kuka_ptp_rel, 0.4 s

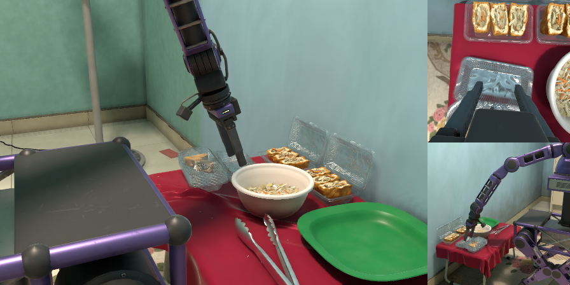R joints -26 101 11 46 -54 24 74, 583 291 61, 32 -2 -95, -5 -100 1, 57. Torso joints 4. Camera 162 -570 434, 37 87 -33, 92 -39 -1

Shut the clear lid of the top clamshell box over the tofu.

PTP_REL {A1 -0.01, A2 2.27, A3 0.64, A4 -2.92, A5 0.44, A6 0.39, A7 -1.22}
GRIP(59.1)
